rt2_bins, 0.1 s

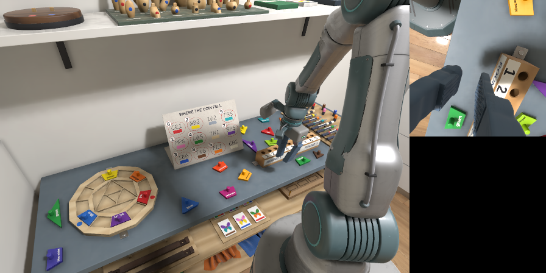R 279 -314 905, 3 0 -100, 94 -34 3, 22. Base. Camera 68 364 1467, 53 -61 -59, -75 -66 1

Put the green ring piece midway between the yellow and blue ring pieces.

0 119 110 125 128 128 128 193 128 128 128
